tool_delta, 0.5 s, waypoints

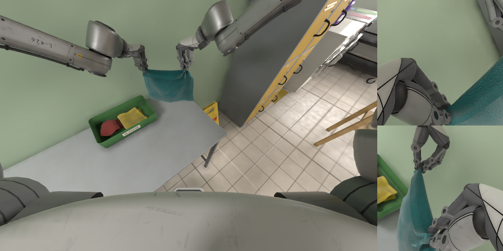R -18 354 555, -8 100 4, -85 -9 53, 0, tips 17 40 135, 27 55 136, 7 55 136, -11 51 131. L -211 361 557, 4 98 17, -20 18 -96, 1, tips 16 -37 135, 24 -53 135, 8 -56 137, -12 -52 132. Base. Head 0 57. Camera 1496, 0 84 54, 100 0 0

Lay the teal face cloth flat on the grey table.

R500500501t502523491i495487495m499494496r500501500 L500500501500500500499t503475491i498512495m499509496r500500500 B500500500 E500500
